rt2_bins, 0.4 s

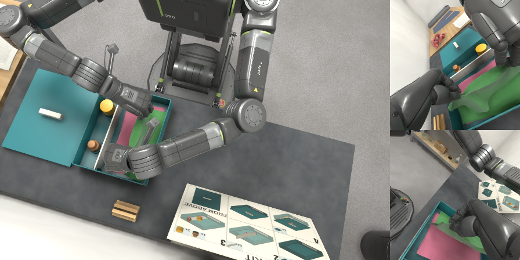R 395 -52 107, 0 0 -100, 1 100 0, 0, tips 14 41 125, 23 52 126, 3 50 126, -13 47 122, -27 49 109. L 565 -55 102, 0 0 -100, 1 100 0, 0, tips 14 -42 126, 23 -52 126, 4 -51 127, -12 -47 122, -27 -49 109. Base. Camera 649 187 982, -25 -6 -97, -26 96 0

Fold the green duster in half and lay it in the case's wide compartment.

0 129 135 137 128 128 128 255 128 128 128 128 128 128 128 128 128 128 128 128 128 128 128 128 139 139 128 128 128 254 128 128 128 128 128 128 128 128 128 128 128 128 128 128 128 128 128 128
